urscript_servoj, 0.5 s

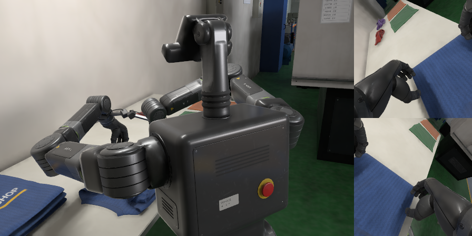R joints 110 14 -106 105 -98 97 -39, 444 -42 892, -10 12 -99, 61 -78 -15, 42, tips 15 19 125, 21 75 125, 4 75 125, -13 76 122, -28 77 109. L joints 82 24 -67 72 77 -75 -8, 603 82 891, -10 12 -99, -61 78 15, 42, tips 15 -18 124, 21 -75 125, 4 -75 125, -13 -76 122, -28 -78 109. Torso joints 230. Base. Camera -491 370 1405, 84 -43 -33, -47 -88 -3
servoj([1.9146, 0.2497, -1.8497, 1.8367, -1.7085, 1.6854, -0.6837]) # right
rq_move(145) # right
set_thumb([0.015, 0.019, 0.125]) # right
set_index([0.021, 0.075, 0.125]) # right
set_middle([0.004, 0.075, 0.125]) # right
set_ring([-0.013, 0.076, 0.122]) # right
set_little([-0.028, 0.077, 0.109]) # right
servoj([1.4381, 0.4166, -1.1684, 1.2503, 1.3432, -1.3012, -0.1476]) # left
rq_move(144) # left
set_thumb([0.015, -0.018, 0.124]) # left
set_index([0.021, -0.075, 0.125]) # left
set_middle([0.004, -0.075, 0.125]) # left
set_ring([-0.013, -0.076, 0.122]) # left
set_little([-0.028, -0.078, 0.109]) # left
set_torso([0.230])
set_base([0.000, 0.000, 0.0000])

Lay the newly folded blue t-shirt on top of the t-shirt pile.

servoj([1.8438, 0.3979, -1.9097, 1.7697, -1.8119, 1.5610, -0.8550]) # right
rq_move(144) # right
servoj([1.4628, 0.1198, -1.1961, 0.7932, 1.3098, -1.2465, -0.3045]) # left
set_index([0.021, -0.076, 0.125]) # left
set_little([-0.028, -0.077, 0.110]) # left
set_base([0.000, 0.000, -0.0001])
